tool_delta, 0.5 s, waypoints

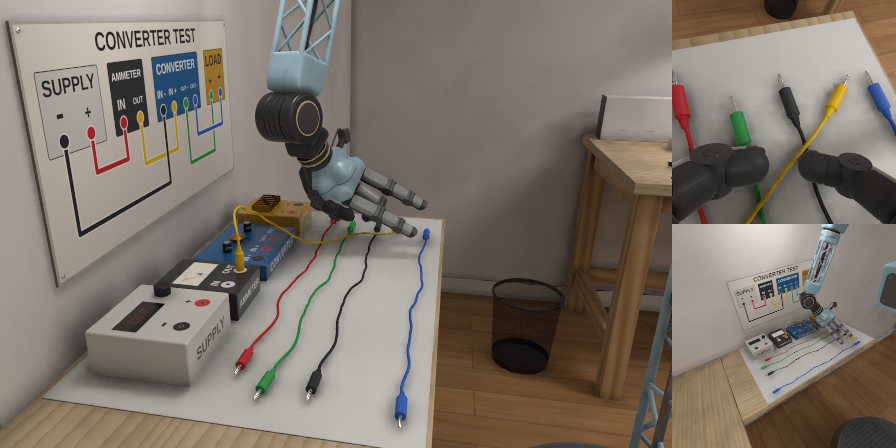R 47 366 1024, 44 78 45, 82 -14 -55, 19, tips 0 -23 158, 30 125 157, 0 20 160, -30 125 157. Camera 408, 0 35 94, 100 0 0

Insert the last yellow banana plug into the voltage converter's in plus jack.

R493498510501500501501t500500500i500500500m500499499r500500500
